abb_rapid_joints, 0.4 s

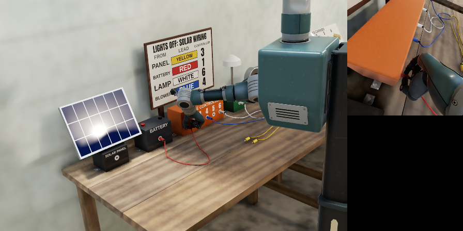R joints 46 34 -49 60 21 -86 136, 640 -364 35, 36 5 -93, -31 -94 -17, 0, tips 17 36 106, 19 56 108, 7 45 63, -10 43 56, -22 41 51. Torso joints 781. Base. Camera -241 1016 770, 53 -76 -37, -84 -54 -8
MoveAbsJ [45.8,33.6,-49.4,60.4,20.8,-86.0,135.8], vmax, fine, tool0;
g_MoveTo 0.0;
Set_thumb [16.8,35.5,105.9];
Set_index [18.6,55.9,108.3];
Set_middle [6.6,44.6,63.2];
Set_ring [-10.5,43.4,56.0];
Set_little [-22.2,41.4,50.6];
Set_torso [781.4];
Set_base [0.0,0.0,0.0];

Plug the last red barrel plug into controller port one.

MoveAbsJ [45.5,33.9,-49.3,61.1,20.9,-86.3,136.0], vmax, fine, tool0;
g_MoveTo 0.1;
Set_thumb [20.5,47.2,99.2];
Set_index [20.6,43.7,101.4];
Set_middle [6.6,45.6,61.2];
Set_ring [-10.4,43.4,55.0];
Set_little [-22.2,42.4,50.6];
